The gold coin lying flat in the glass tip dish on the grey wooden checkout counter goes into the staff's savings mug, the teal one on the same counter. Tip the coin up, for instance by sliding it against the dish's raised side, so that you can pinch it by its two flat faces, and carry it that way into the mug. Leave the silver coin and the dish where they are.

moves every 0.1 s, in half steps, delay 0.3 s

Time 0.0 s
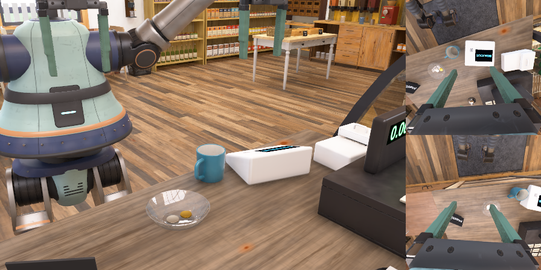C522 R445539410501600500588499548080e375493416 L531539449499600500588500547080e510497516

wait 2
Le489488500
Le482480499
R500502500500500500460 L498504505497498499460
R503510497500500496460 L495522524493492499460
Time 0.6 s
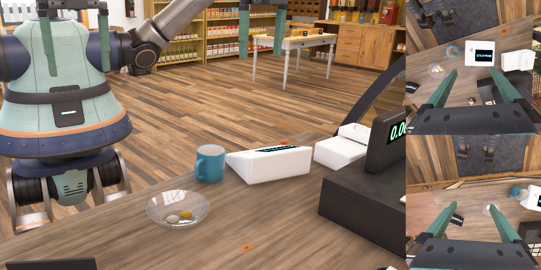C522 R445539410501600500588499548080e375493416 L531539450499600500588500547080e510497516

R508518494501500493460 L494542544488484496460
R511526489504500488460 L488560559482478494466
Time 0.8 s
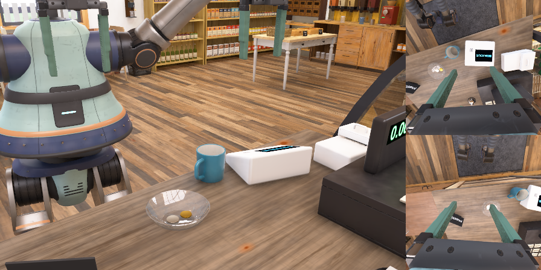C522 R445539410501600500588499548080e375493416 L531539449499600500588500547080e508495516

R512532487503502486460 L484568565481474495500e514556618
R512534487503502486467 L482564561481476495500
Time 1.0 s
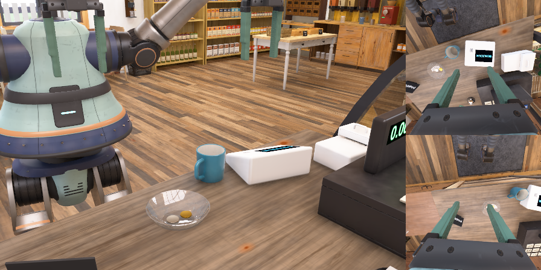C522 R446540410503600500588497548058e374494415 L530542453500600497586501551058e510497525

R513534488503500486500 L485560558483480496500
R511528489504500488500 L488548544488484496500
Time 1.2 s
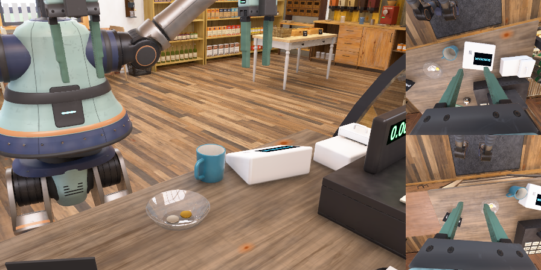C522 R447543408508600502588492547040e372495412 L529549460504599490581503558040e511503538

R508520492502500490500 L490532528492488497500
R504514494501500493500 L493522520495490498500e513566521
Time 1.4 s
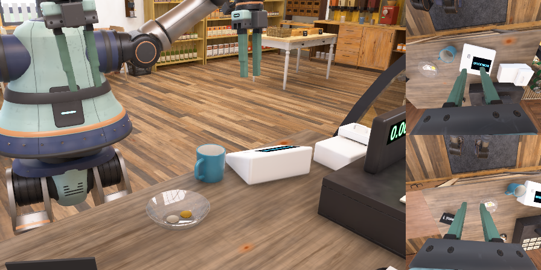C522 R448547407513599503588487547022e370497409 L527556467507598483576506565028e513513549

R504514494500500494500 L494522518496490500500e513568516
R507512495500500496500 L496522517496490500500e504550516
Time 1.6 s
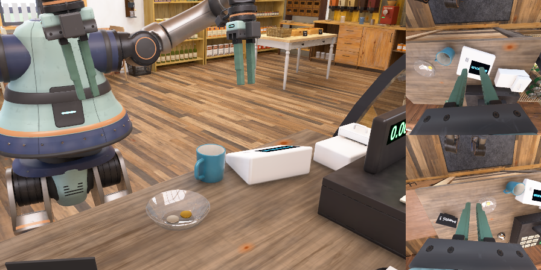C522 R449550406517598504587483547012e368498408 L526561471509597479572508569028e515522553

R505512496502500495500 L493520516495492498500e487516527
R506516493503502492500 L490522513495490498500
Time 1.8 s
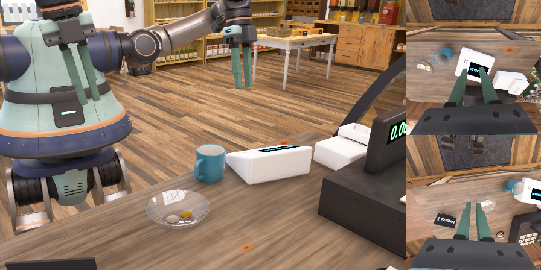C522 R450551405519598504586481547012e367499407 L525563473510597477570510571028e516529555

R509528490504502488500 L483528496496478500500
R514536486503500486500 L476534478497470503500
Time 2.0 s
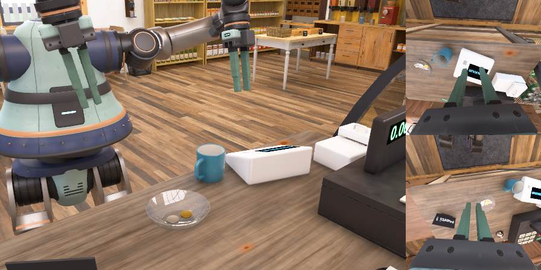C522 R451552405521598504586479546012e367500406 L525565474511596475567511574028e515532557

R512530487502500488500 L479524470497476503500
R508518492502500490500 L486512471500484504500
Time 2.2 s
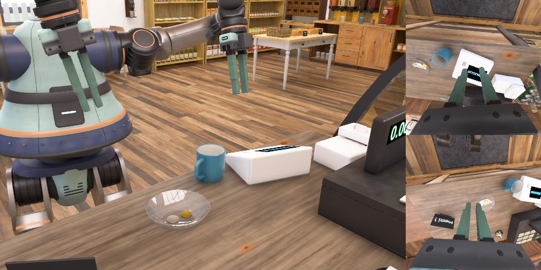C522 R451554404523597505586477546012e366500405 L524567475513596474565512575028e513530559

R505512496501500493500e490504496 L489506474502486504500e551620410
R506514493501500493500 L491508473502486504500e539612406
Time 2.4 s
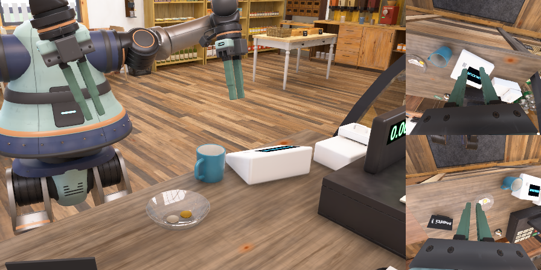C522 R453559402530595506584471545012e364504402 L520571472515595475554513583028e517534555

R506514493501500493500 L490506472502488504500e522572417
R504516494501502493500 L484508467502486504500e514542429
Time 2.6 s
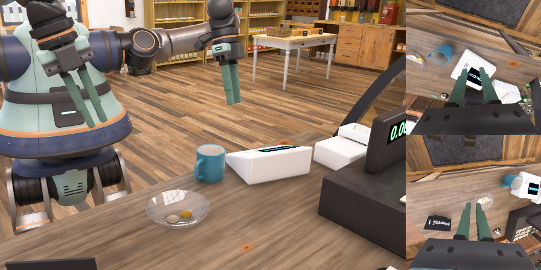C522 R453560402533594507583468545012e363505402 L519572470515596476550514586028e522546546

R510526492502502490500 L477510449502478506500e514516419
R514534488503500486500 L473512433505472507500e514492414
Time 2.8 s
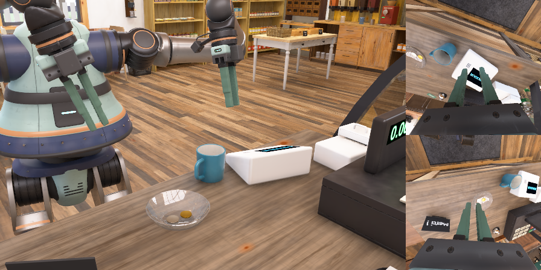C522 R454561401534594507583466545012e362505401 L519573467515596476546514588028e524551541

R515538483503500481500 L468514422505468507500e510482409
R515540483505500481500 L466516419504466509500e502484404
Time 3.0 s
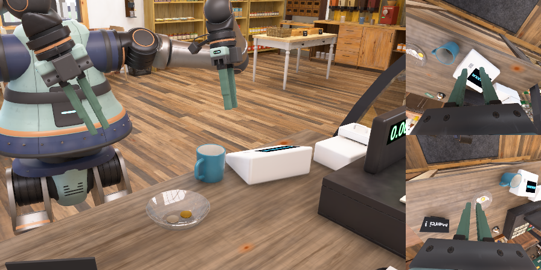C522 R455564400538592507582463544012e361507400 L517574463515596478539514591028e526557529

R515540483506502482500 L465518419504464509500e496480413
R515538485504502483500 L466518417504464509500e492470417
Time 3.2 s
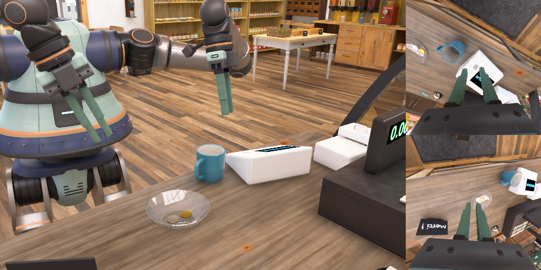C522 R456567399541591508580459544012e360509399 L514575457515597481531514594028e527556524

R514534486502500484500 L464516418504464509500e487464421
R512534487502500484500 L464516418504464509500e484462424
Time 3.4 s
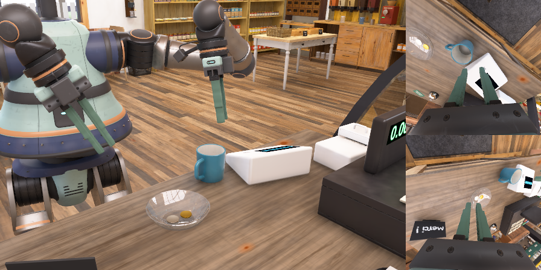C522 R458572397549586510576451543012e358514396 L510577446513598486515512598028e527553508

R512528487503502486500e492522492 L466516417502464510500e477456427
R509528490504502488500e492530490 L466518417502464510500e471460430
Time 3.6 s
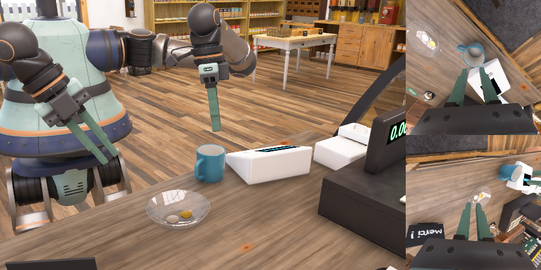C522 R460576395554583511573446542012e357518394 L506579437512599490501510599028e526549499

R509520490502500488500 L466520417502464510500e463472426
R505520491502500490500e494526492 L465528419504464509500
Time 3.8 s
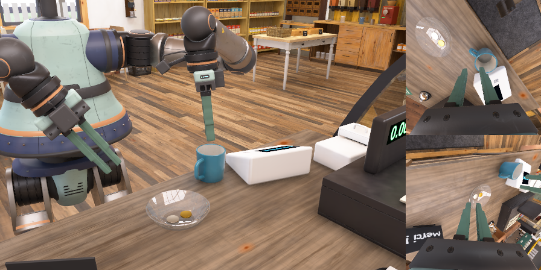C522 R461580393559580512570442541012e356521393 L502581428510599493487508599028e523544491

R508516492503500492500 L468538427504468509500
R507512495501500493500 L475548439501474508500
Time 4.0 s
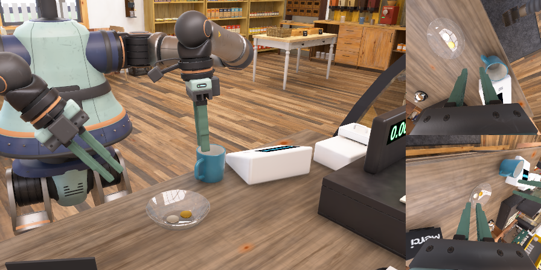C522 R462582392562578512569439540012e355523392 L500582421508600495476507597028e521542487

R503514497 L482550457500480506500
R503508497500500496500 L489536472500488504500
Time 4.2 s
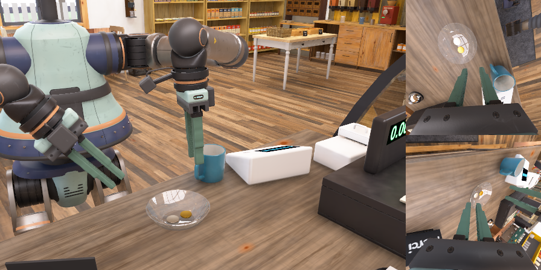C522 R463584391565575513566436539012e354527391 L495586410504600499460503592028e514540475

L494518485499494503500
L496508495
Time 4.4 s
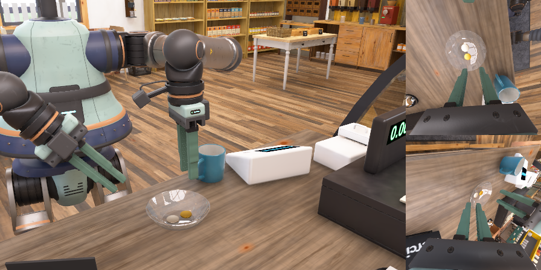C522 R463586391567573513564434539012e354528391 L493592404501600500452501588028e511543471

hold
R502500499 L501500502
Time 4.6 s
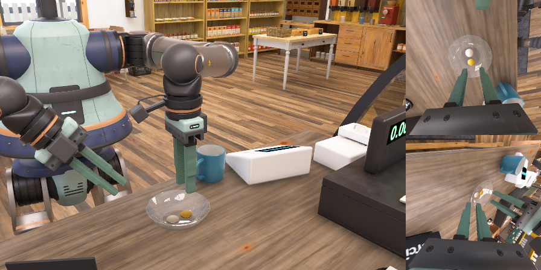C522 R463587390568572513564433539012e354529391 L492594402500600500449500586028e510544470

hold
R500500500
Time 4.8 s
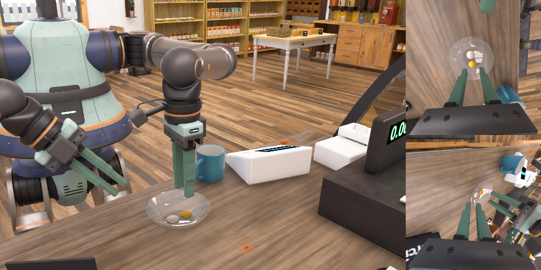C522 R463587390568572513563433539012e354529390 L491595401500600500448500585028e510544469

L504516498
L506536498
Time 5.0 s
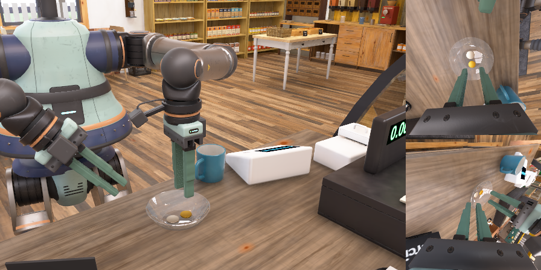C522 R464587390568572513563433539012e354529390 L491595402500600500448500585028e510545469

L507544497
L506540498
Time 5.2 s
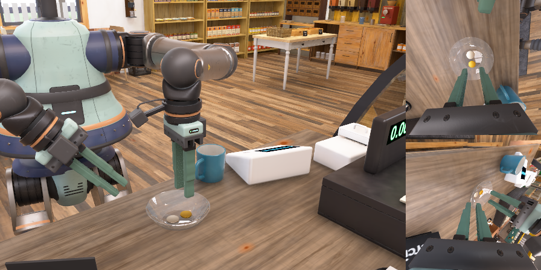C522 R464587390568572513563433539012e354529390 L491595401500600500448500585028e510545469

L504536498
L502532499
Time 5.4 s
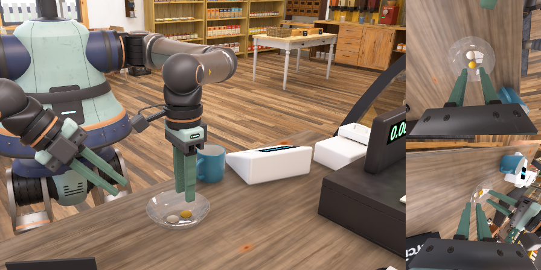C522 R464587390568572513563433539012e354529390 L492600401500600500448500585028e510548470

L502524499
L500518500
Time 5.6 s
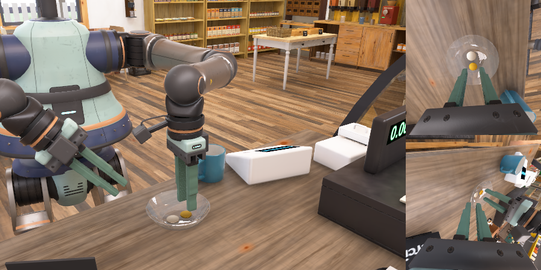C522 R464587390568572513563433539012e354529391 L493604401500600500448500585028e510550470

L500518500
L500518500
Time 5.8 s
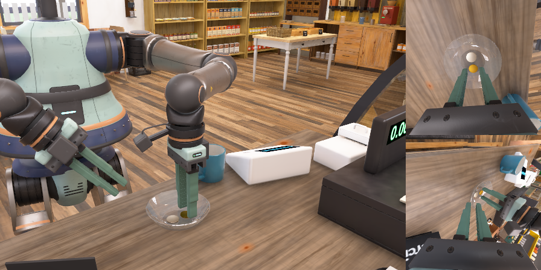C522 R464587390568572513563433539012e354529391 L493607401500600500448500585028e510550470

hold
hold
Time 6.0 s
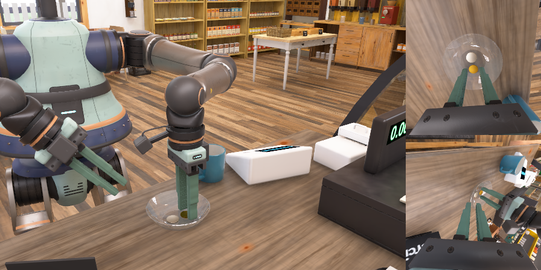C522 R463586390568572513563433539012e354529390 L493607401500600499448501585028e510551470

L498508501503500501497
L499500503
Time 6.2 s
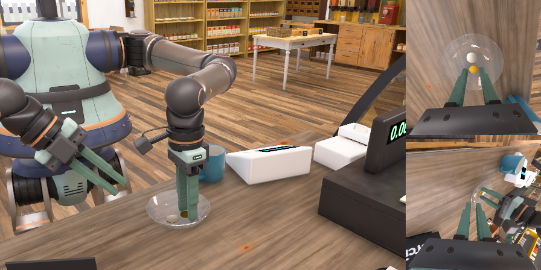C522 R463587390568572513563433539012e354529390 L493607401501600499448501585028e510551470

L496498502
L494500502
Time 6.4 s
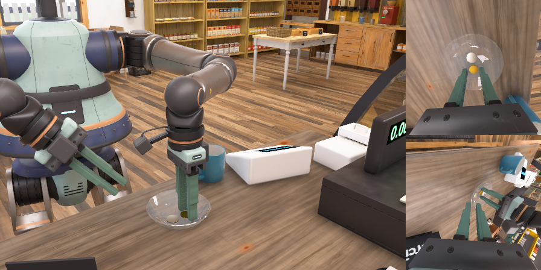C522 R463587391568572513563433539012e354529390 L493607401501600499448502585028e510551470

L496506500
L497510499
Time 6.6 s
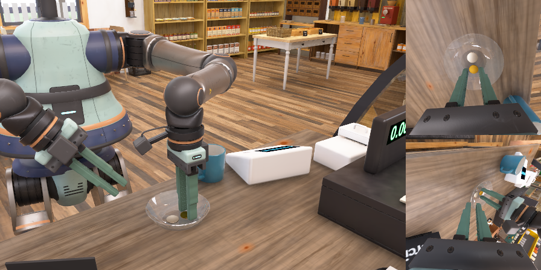C522 R464587390568572513563433539012e354529391 L493607401501600499448501585025e510551470

hold
hold
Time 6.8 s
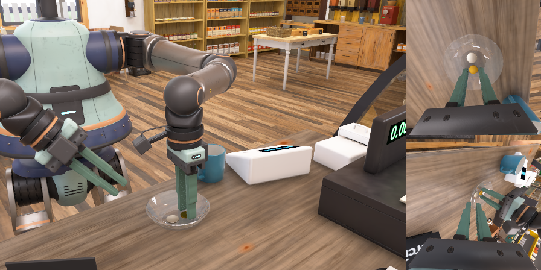C522 R464587390568572513563433539012e354529391 L492607401501600500448501585025e510551470

L500506500
hold
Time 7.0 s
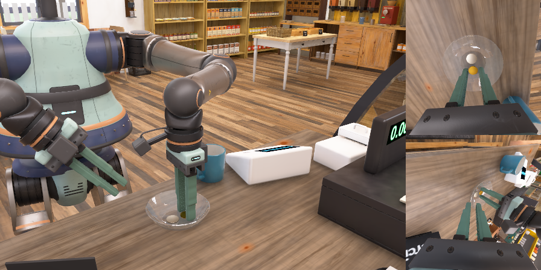C522 R464587390568572513563433539012e354529391 L492608401500600500448500585025e510551469

hold
L500504500
L500502500
hold
L500500500500500500475
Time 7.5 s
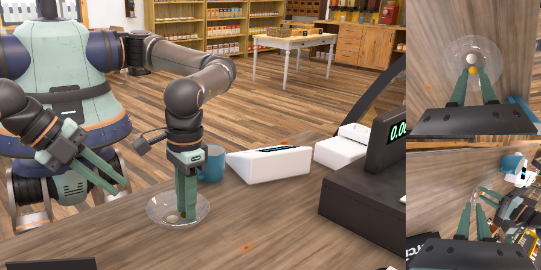C522 R464587390568572513563433539012e354529391 L492608401500600500448500585025e510551469

hold
hold
hold
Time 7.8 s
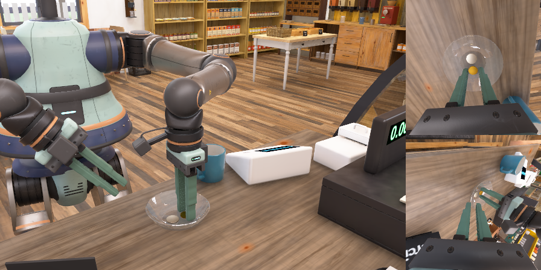C522 R464587390568572513563433539012e354529390 L492608401500600500448500585025e510551469

L502500499498500501500
L500498500492500512500
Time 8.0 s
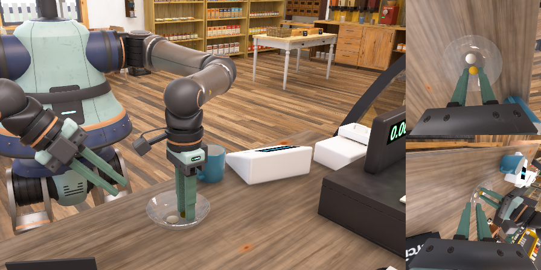C522 R464587390568572513563433539012e354529391 L492608401500600500448500585022e510551469

R503502501 L497496499485500526500
R520506507 L497494499481502534500
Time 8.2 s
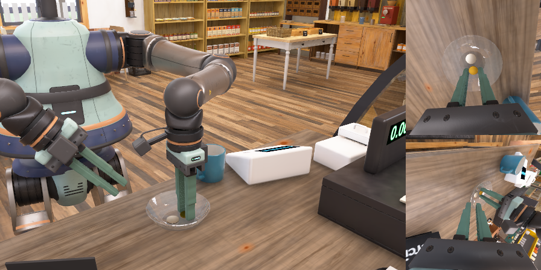C522 R464587390568572513563433539012e354529391 L492608401500600500448500585022e510551469

R540510514 L497494499480502534500
R560514521 L497496499479500533500
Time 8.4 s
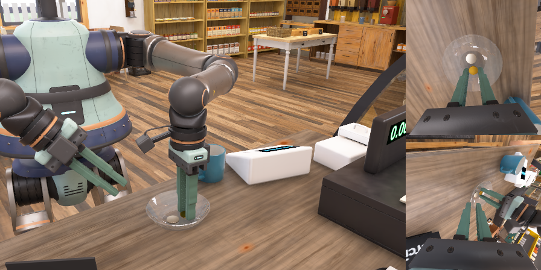C522 R464587390568572513563433539012e354529390 L492607401491599494448500585022e513553473

R573518524 L500496500481500534500
R570522523 L500496500481500534500
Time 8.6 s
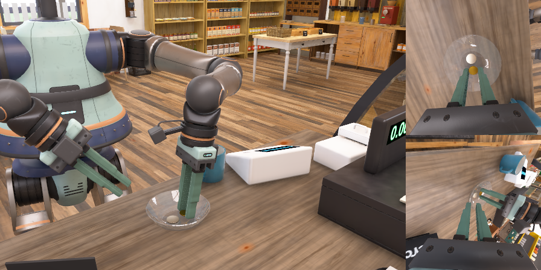C522 R466588391568572513563433539012e355529390 L492607400481598489448500586022e514554476

R561524516 L499496498481500532500
R546528511 L496494500481500532500
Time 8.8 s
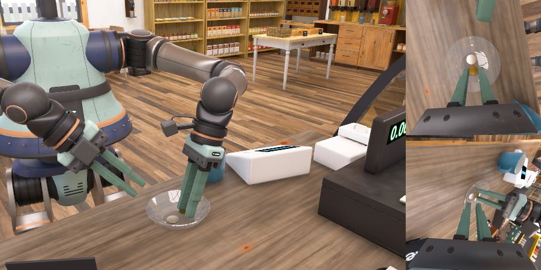C522 R476590394568572514563433539012e366531391 L492606400467592480448500586022e518558483

R531530507 L497494499483500531500
R519528503 L499498498489500520500
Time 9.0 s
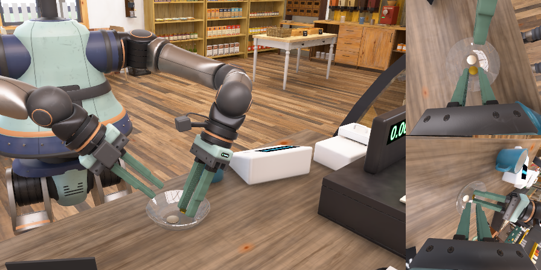C522 R482592396568572514563433539012e373533393 L492606400456586473448500585022e519562487

R511520500 L500500500
R506510500 L500500500498500501500
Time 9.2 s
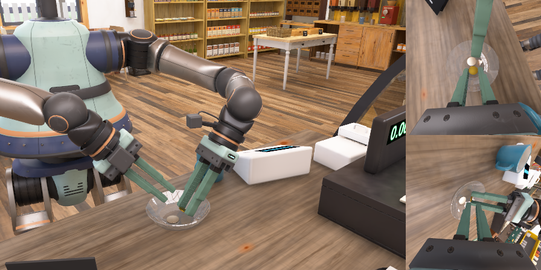C522 R486596397568572514563433539012e377535394 L491605400447578467448500585022e520565490

R502504499 L500500500
hold
